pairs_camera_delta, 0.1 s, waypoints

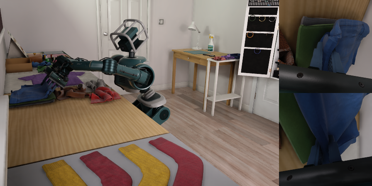R -657 -58 1740, -61 79 -6, -66 -54 -52, 12. L -569 -5 1583, -59 80 -8, -68 -55 -48, 12. Base. Camera 1337, 1 -95 -30

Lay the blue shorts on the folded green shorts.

R: position x=+1 y=+4 z=+3 rotation rx=+0.4 ry=+0.2 rz=-0.2 grip=-3 | L: position x=+1 y=+2 z=+0 rotation rx=+0.3 ry=+0.0 rz=-0.6 grip=-2 | base forward=+0 left=+0 turn_left=+0.0
